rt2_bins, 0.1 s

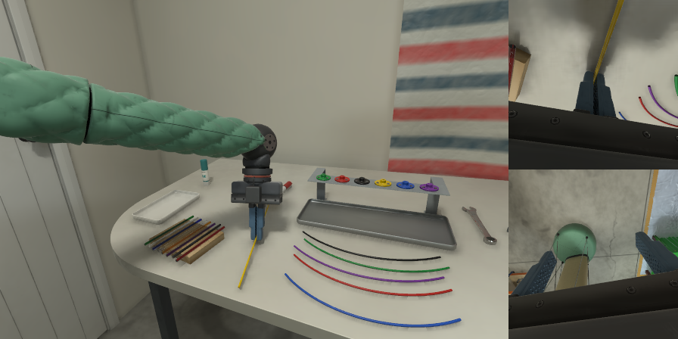R 533 -358 1243, 0 0 -100, 0 -100 0, 110. L 948 29 823, -31 -2 -95, 7 -100 0, 3. Camera 434 -150 1165, 90 31 -32, 30 -95 -7

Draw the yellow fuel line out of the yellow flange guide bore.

0 128 128 128 128 128 128 0 128 128 127 128 128 128 255
